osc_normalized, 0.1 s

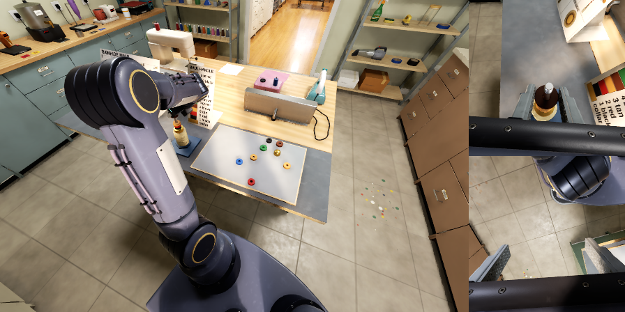R 179 -279 350, 0 0 -100, 0 100 0, 110. L 369 591 207, -2 71 -71, 100 2 0, 33. Camera 33 44 652, 51 36 -78, 57 -82 0

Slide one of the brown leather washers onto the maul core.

[0.000, 0.000, 0.000, 0.000, 0.000, 0.000, -1.00, -0.001, -0.001, -0.054, 0.005, 0.001, 0.000, 0.98]
